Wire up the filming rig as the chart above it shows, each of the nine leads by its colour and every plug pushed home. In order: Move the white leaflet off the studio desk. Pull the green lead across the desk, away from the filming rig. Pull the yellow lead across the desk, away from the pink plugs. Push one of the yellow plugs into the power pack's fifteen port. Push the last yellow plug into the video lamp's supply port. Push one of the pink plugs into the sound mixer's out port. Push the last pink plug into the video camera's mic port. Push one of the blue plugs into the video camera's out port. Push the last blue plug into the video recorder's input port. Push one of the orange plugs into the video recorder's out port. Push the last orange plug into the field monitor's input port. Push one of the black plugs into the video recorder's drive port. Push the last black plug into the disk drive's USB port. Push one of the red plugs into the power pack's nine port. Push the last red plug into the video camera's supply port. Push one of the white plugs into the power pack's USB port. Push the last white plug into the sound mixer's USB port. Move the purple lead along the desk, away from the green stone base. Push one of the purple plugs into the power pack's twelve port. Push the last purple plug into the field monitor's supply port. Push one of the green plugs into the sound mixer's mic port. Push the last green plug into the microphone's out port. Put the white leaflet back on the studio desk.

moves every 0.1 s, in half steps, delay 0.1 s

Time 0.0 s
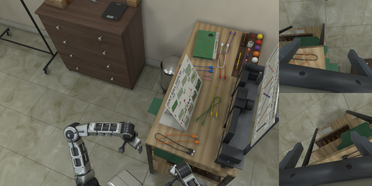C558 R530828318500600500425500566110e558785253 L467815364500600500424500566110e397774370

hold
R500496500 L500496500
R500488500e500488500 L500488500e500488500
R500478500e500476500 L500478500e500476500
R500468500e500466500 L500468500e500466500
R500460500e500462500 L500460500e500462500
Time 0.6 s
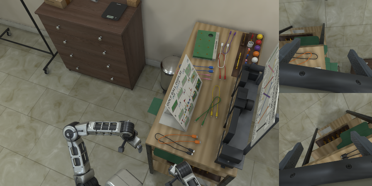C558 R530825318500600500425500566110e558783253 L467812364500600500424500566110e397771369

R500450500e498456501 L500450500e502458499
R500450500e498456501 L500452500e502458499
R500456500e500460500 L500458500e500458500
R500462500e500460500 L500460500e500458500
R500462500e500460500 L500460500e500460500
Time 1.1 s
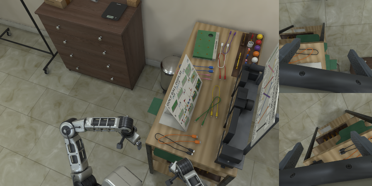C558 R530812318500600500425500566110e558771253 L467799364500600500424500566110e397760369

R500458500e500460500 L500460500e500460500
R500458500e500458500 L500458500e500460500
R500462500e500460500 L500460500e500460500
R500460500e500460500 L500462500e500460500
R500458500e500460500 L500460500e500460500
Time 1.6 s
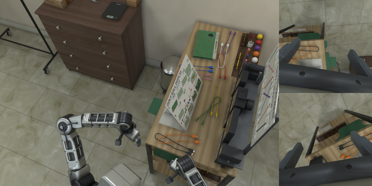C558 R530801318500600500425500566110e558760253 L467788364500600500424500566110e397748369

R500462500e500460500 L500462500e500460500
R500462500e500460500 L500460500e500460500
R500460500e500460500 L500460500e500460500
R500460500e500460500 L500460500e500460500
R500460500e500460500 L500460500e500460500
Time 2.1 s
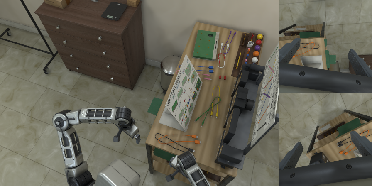C558 R530791318500600500425500566110e558749253 L467778364500600500424500566110e397737369

R500462500e500460500 L500462500e500460500
R500464500e500462500 L500464500e500462500
R500468500e502466499 L500470500e499464503
R500478500e502470499 L500478500e499470503
R500490500e502484499 L500490500e499484503
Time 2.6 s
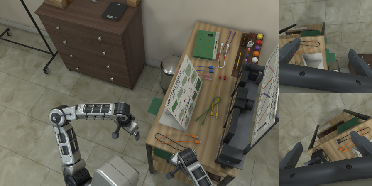C558 R530780318500600500425500566110e558738253 L467767364500600500425500566110e397727369

hold
hold
hold
hold
L500498500
B500500503
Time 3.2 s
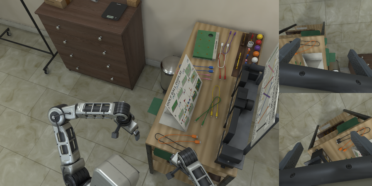C558 R530779318500600500425500566110e558736253 L467766364500600500424500566110e397725370

B502500510
B503500519
B505500527
L498500501 B506500536
R499500503 B508500544
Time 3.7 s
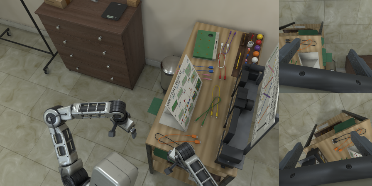C558 R527779325500600500420500560110e560736260 L462766367500600500420500560110e392725368

B509501551
B510501558
L498500501 B510501564
B511500569
B512501573
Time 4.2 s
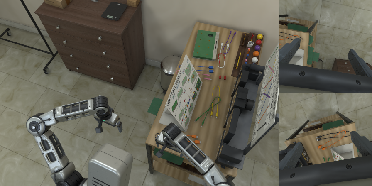C558 R517779344500600500410500544110e561736288 L445766372500600500410500544110e375725360

B513501576
B514501579
B514501581
B513501581
B513501580
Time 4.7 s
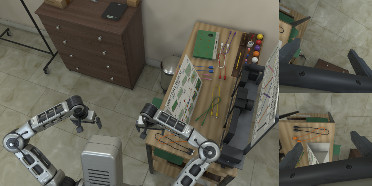C558 R492779370500600500401500513110e553736328 L415766374500600500401500513110e354725342

B513501578
B513501575
B512501572
B511501568
B510500563
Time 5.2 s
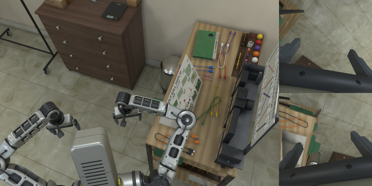C558 R464779386500600500401500484110e534736363 L389766367500600500401500484110e340725318

B510500556
B509500549
B507501542
L500500500 B505500534
B504500526
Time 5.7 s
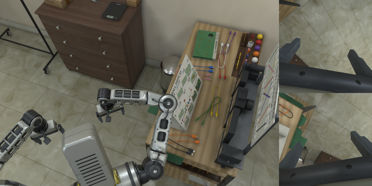C558 R443779391500600500406500465110e515736384 L373766358500600500406500465110e334725300

B503500517
R503500501 L503500503 B502500508
L501500502 B507500502
B519500500
B535500500
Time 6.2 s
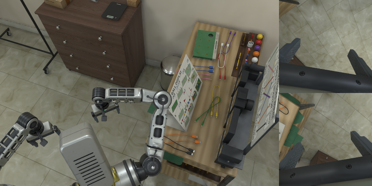C558 R438779393500600500408500461110e509736390 L369766357500600500408500461110e333725296

B546500501
B549500502
L500500500 B542500501
B528500501
B512500500
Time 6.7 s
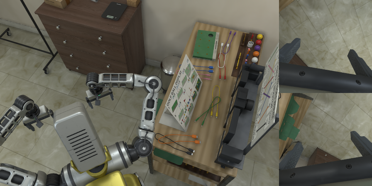C558 R428779416500600500408500461110e500736411 L359767380500600500408500461110e324725316

hold
hold
B501500500
B504500500
B505500501
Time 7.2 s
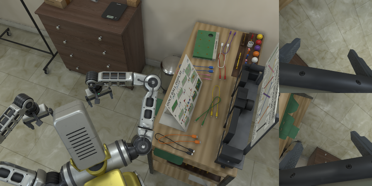C558 R428779417500600500408500461110e499736414 L359766381500600500408500461110e323725319

B505500501
B506500500
B507500500
B507500500
R500500500 B508500500
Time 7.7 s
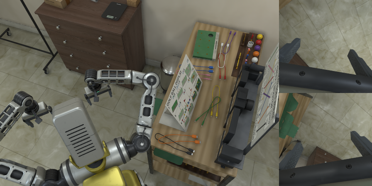C558 R426779420500600500408500461110e497736417 L358766384500600500408500460110e322725322

B509500500
B509500500
B509500500
B510500500
B510500500
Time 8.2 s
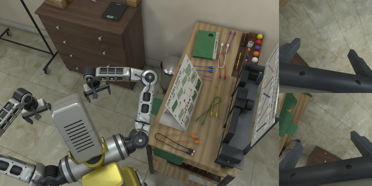C558 R424779424500600500408500461110e496736421 L356766388500600500408500460110e320725326

B510500501
B511500501
B511500500
B511500500
B510500500
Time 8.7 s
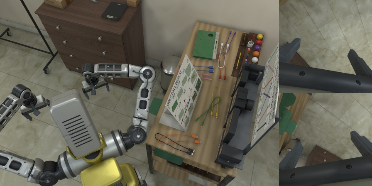C558 R422779430500600500408500460110e493736427 L353766393500600500408500460110e318725332

B510500500
B510500500
B510500500
B509500500
B509500501
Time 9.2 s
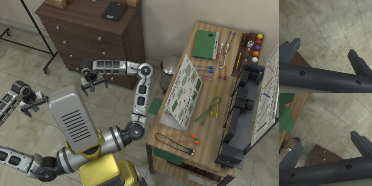C558 R420779435500600500408500460110e491736432 L351766399500600500408500460110e316725337

B508500501
B508500500
B507500500
B506500500
B505500500
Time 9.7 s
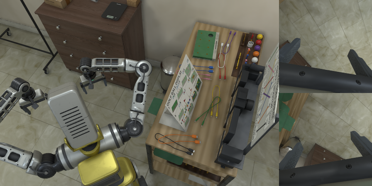C558 R418779439500600500408500460110e489736436 L349766402500600500408500460110e314725341

B505500500
B504500500
B503500500
hold
B501500500
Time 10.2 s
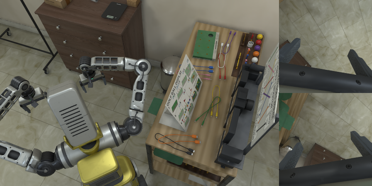C558 R417779441500600500408500460110e488736438 L348766404500600500408500460110e313725343

hold
hold
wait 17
B498500503
B493500511
B485500524
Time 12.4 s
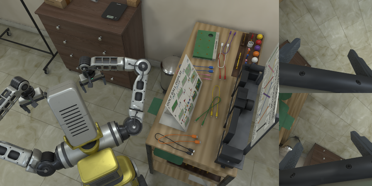C558 R416779440500600500409500460110e488736438 L348766404500600500409500460110e313725342

B476499538
R499498496 L500498494 B468498550
B462498559
B458498566
R499500498 L499500498 B455497571
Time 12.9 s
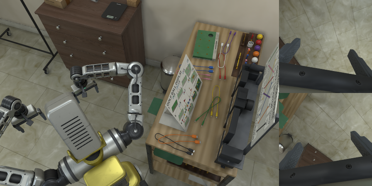C558 R406779423500600500417500444110e478736434 L346766374500600500417500444110e320725312

B453497573
B454497572
B457497569
B460497564
B465498555
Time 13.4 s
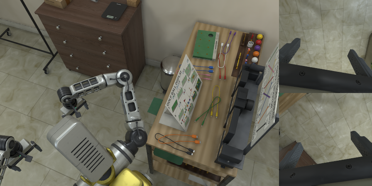C558 R398779393500600500435500424110e463736423 L352766330500600500435500424110e345725263

L501500502 B472499544
B480499532
R500502504 L498502505 B488500520
B497500507
B505500497
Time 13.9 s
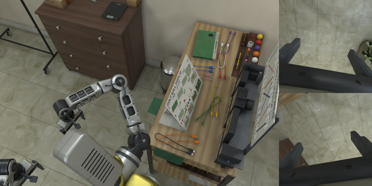C558 R397779378500600500446500416110e457736416 L360766310500600500446500416110e364725239

L497500503 B511500491
B517500488
B523500484
B530500480
R499500503 L499502503 B536499475
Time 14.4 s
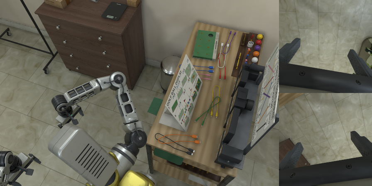C558 R393779386500600500442500418110e455736420 L353766319500600500442500418110e356725247

B541499471
B546498467
B551498464
L499500503 B555498461
R501502502 B559498459
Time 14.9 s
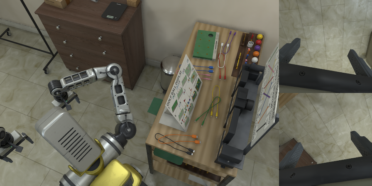C558 R384779408500600500433500426110e450736434 L336766347500600500433500426110e332725273

B563498456
B566497454
B568497452
B570497451
B571497450
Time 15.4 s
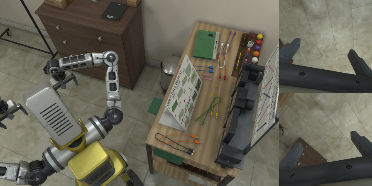C558 R376779442500600500421500439110e446737455 L318766391500600500421500439110e301725317

B572496450
B572496450
B571497450
B569497451
B567497452
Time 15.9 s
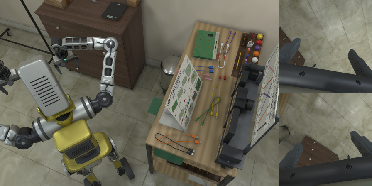C558 R374779481500600500410500456110e445737480 L307766441500600500410500456110e276725372

B565497454
B563498456
B559498459
B555498462
B550498465
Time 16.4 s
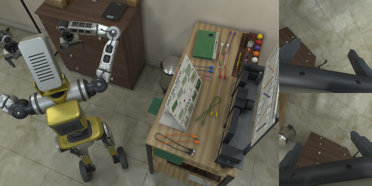C558 R378779514500600500404500471110e448737501 L306766486500600500404500471110e264725425

B545498468
B540499471
B535500475
B529500480
B523499484
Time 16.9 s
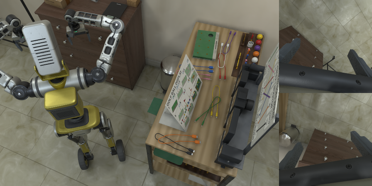C558 R384779535500600500402500482110e452737516 L309766516500600500402500482110e260725462

R499498498 L499498496 B516500489
B509500493
L499500496
R499500498 B502500497
B503500493
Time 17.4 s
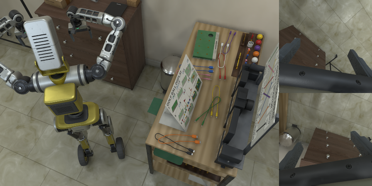C558 R386779540500600500401500485110e454736520 L310766523500600500401500485110e260725473

B506500486
B508500481
B510500476
L501500502 B511500471
B513500466
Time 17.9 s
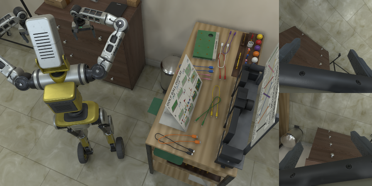C558 R392779543500600500400500492110e458737518 L316766531500600500400500492110e262725483

B515499462
R502500499 B517499457
B519499452
B520499448
B522499444
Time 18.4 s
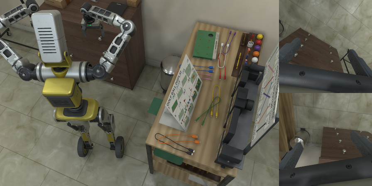C558 R408779547500600500400500508110e468737512 L331766548500600500400500508110e269725507

L502500499 B523499440
B525499437
B526498434
B527498430
B528498427
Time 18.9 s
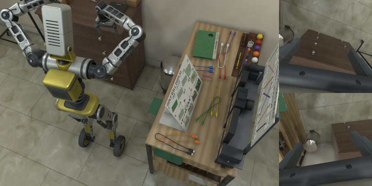C558 R432779548500600500405500532110e482737500 L357766567500600500405500532110e287725542

R502500499 B530498424
B531498422
L503500501 B531498420
B531498419
B532497417
